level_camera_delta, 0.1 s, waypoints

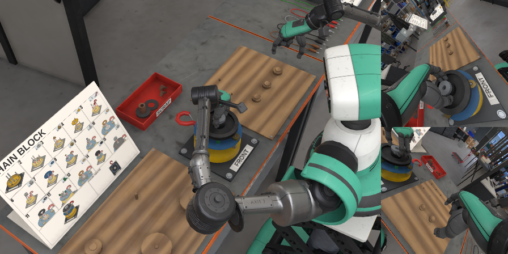R 331 944 1103, -1 100 0, -97 -1 24, 47, tips 15 4 124, 15 89 126, 7 43 74, -10 40 66, -21 39 59. L 94 1009 866, 0 100 -2, -40 -2 -92, 43, tips 15 -18 124, 24 -75 125, 7 -75 125, -10 -41 60, -22 -41 54. Base. Camera 2048, 0 77 63, 100 0 0

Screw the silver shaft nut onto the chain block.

R500500500500500500501t500499500i500500500m500500500r500500500l500500500 L501499501502426501501t500500500m500500500r500502504l501501504 B500500500
